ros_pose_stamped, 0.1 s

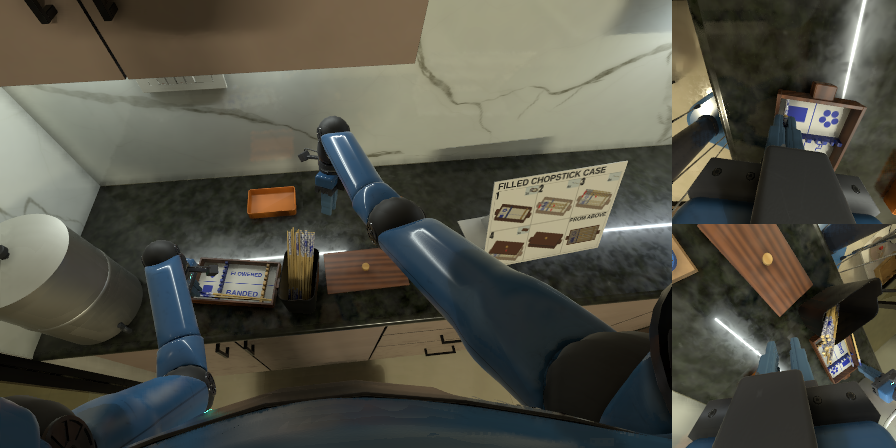R 614 -37 1028, -29 9 -95, -83 46 30, 20. L 460 368 883, 0 4 -100, 98 -20 0, 5. Base. Head -6 57. Camera 101 -6 1745, 54 -5 -84, -10 -100 0
right_pose: {position: {x: 0.6144, y: -0.0375, z: 1.0280}, orientation: {x: 0.505, y: -0.849, z: -0.115, w: 0.102}}
right_gripper: {position: 0.0201}
left_pose: {position: {x: 0.4598, y: 0.3678, z: 0.8830}, orientation: {x: -0.773, y: -0.634, z: -0.013, w: 0.014}}
left_gripper: {position: 0.0051}
base: {forward: 0.0000, left: 0.0000, turn_left: 0.000}
head: {pan: -0.099, tilt: 1.002}

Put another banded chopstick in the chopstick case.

right_pose: {position: {x: 0.6136, y: -0.0378, z: 1.0284}, orientation: {x: 0.505, y: -0.849, z: -0.116, w: 0.102}}
left_pose: {position: {x: 0.4768, y: 0.3743, z: 0.8806}, orientation: {x: -0.762, y: -0.647, z: -0.013, w: 0.014}}
left_gripper: {position: 0.0001}
base: {forward: 0.0001, left: -0.0001, turn_left: 0.000}
